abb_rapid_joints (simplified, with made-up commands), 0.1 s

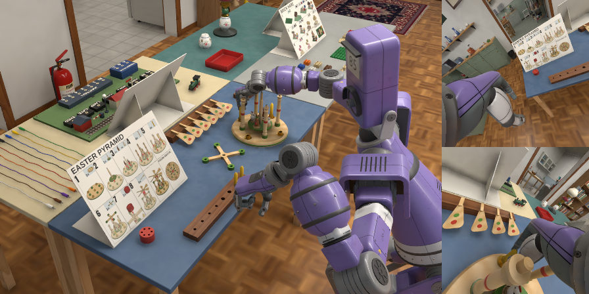R joints 116 59 -90 62 55 -59 61, 642 -533 85, 4 -3 -100, 68 -73 5, 5, tips 16 31 125, 16 57 126, 7 45 63, -10 44 55. L joints 20 89 59 125 94 -99 36, 383 359 342, 0 0 -100, -100 -4 0, 24, tips 15 -19 124, 15 -75 126, 6 -43 74, -10 -40 66. Torso joints 331. Base. Camera 195 1227 1167, 24 -78 -58, -96 -29 0
T_ROB_R: MoveAbsJ [115.6,59.2,-90.1,61.8,55.4,-59.1,61.5], v10, fine, tool0;
T_ROB_R: g_MoveTo 5.1;
T_ROB_R: Set_thumb [16.1,31.1,124.7];
T_ROB_R: Set_index [16.2,57.0,126.3];
T_ROB_R: Set_middle [6.6,45.5,63.0];
T_ROB_R: Set_ring [-9.9,43.6,55.5];
T_ROB_L: MoveAbsJ [19.8,89.1,59.4,124.5,93.6,-98.7,35.6], v10, fine, tool0;
T_ROB_L: g_MoveTo 24.4;
T_ROB_L: Set_thumb [14.8,-19.4,124.5];
T_ROB_L: Set_index [14.8,-74.7,125.7];
T_ROB_L: Set_middle [5.9,-42.9,73.5];
T_ROB_L: Set_ring [-10.1,-40.3,66.0];
Set_torso [331.0];
Set_base [0.0,0.0,0.0];

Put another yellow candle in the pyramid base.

T_ROB_R: MoveAbsJ [115.6,59.2,-90.1,61.8,55.4,-59.0,61.5], v10, fine, tool0;
T_ROB_R: g_MoveTo 6.8;
T_ROB_R: Set_thumb [16.1,29.5,124.7];
T_ROB_R: Set_index [16.2,58.4,126.2];
T_ROB_R: Set_middle [6.6,45.5,62.8];
T_ROB_R: Set_ring [-9.9,43.6,55.4];
T_ROB_L: g_MoveTo 24.2;
T_ROB_L: Set_index [14.5,-74.8,124.9];
T_ROB_L: Set_middle [5.8,-43.1,73.8];
T_ROB_L: Set_ring [-10.1,-40.3,66.1];
Set_base [0.0,-0.2,0.0];
